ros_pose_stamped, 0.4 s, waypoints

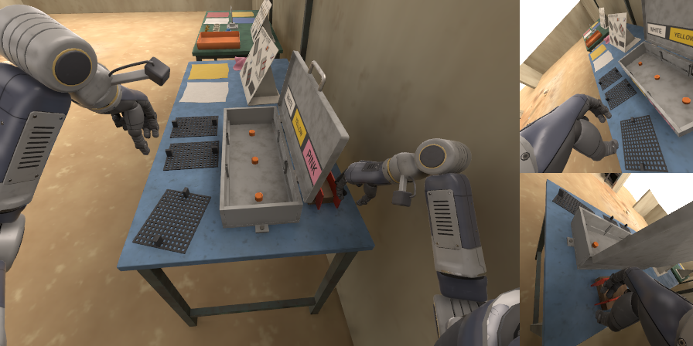R 469 -311 127, 6 -6 -100, 71 71 0, 30, tips 15 24 125, 24 70 126, 7 69 125, -10 40 66, -21 39 59. L 532 166 323, 0 0 -100, -100 0 0, 40, tips 15 -19 125, 24 -74 126, 6 -74 125, -10 -40 66, -21 -39 60. Base. Head -8 45. Camera 114 -12 617, 70 -10 -71, -14 -99 0
right_pose: {position: {x: 0.4687, y: -0.3111, z: 0.1267}, orientation: {x: 0.381, y: 0.923, z: -0.015, w: 0.040}}
right_gripper: {position: 0.0303}
right_thumb: {thumb_x: 0.0147, thumb_y: 0.0241, thumb_z: 0.1246}
right_index: {index_x: 0.0240, index_y: 0.0698, index_z: 0.1259}
right_middle: {middle_x: 0.0066, middle_y: 0.0690, middle_z: 0.1254}
right_ring: {ring_x: -0.0099, ring_y: 0.0404, ring_z: 0.0657}
right_little: {little_x: -0.0211, little_y: 0.0390, little_z: 0.0594}
left_pose: {position: {x: 0.5315, y: 0.1657, z: 0.3232}, orientation: {x: 0.707, y: -0.707, z: -0.001, w: 0.001}}
left_gripper: {position: 0.0401}
left_thumb: {thumb_x: 0.0147, thumb_y: -0.0192, thumb_z: 0.1245}
left_index: {index_x: 0.0238, index_y: -0.0744, index_z: 0.1256}
left_middle: {middle_x: 0.0062, middle_y: -0.0742, middle_z: 0.1251}
left_ring: {ring_x: -0.0099, ring_y: -0.0405, ring_z: 0.0658}
left_little: {little_x: -0.0215, little_y: -0.0393, little_z: 0.0599}
base: {forward: 0.0000, left: 0.0000, turn_left: 0.000}
head: {pan: -0.139, tilt: 0.786}

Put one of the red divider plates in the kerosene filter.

right_pose: {position: {x: 0.5779, y: -0.3159, z: 0.1259}, orientation: {x: 0.191, y: 0.976, z: -0.020, w: 0.106}}
right_gripper: {position: 0.0300}
right_thumb: {thumb_x: 0.0147, thumb_y: 0.0242, thumb_z: 0.1245}
right_index: {index_x: 0.0239, index_y: 0.0698, index_z: 0.1259}
right_middle: {middle_x: 0.0066, middle_y: 0.0691, middle_z: 0.1253}
right_ring: {ring_x: -0.0099, ring_y: 0.0405, ring_z: 0.0654}
right_little: {little_x: -0.0208, little_y: 0.0390, little_z: 0.0595}
left_pose: {position: {x: 0.5317, y: 0.1656, z: 0.3231}, orientation: {x: 0.707, y: -0.707, z: -0.001, w: 0.001}}
left_gripper: {position: 0.0402}
left_thumb: {thumb_x: 0.0148, thumb_y: -0.0184, thumb_z: 0.1245}
left_little: {little_x: -0.0213, little_y: -0.0393, little_z: 0.0600}
base: {forward: 0.0001, left: 0.0000, turn_left: 0.000}
head: {pan: -0.137, tilt: 0.786}
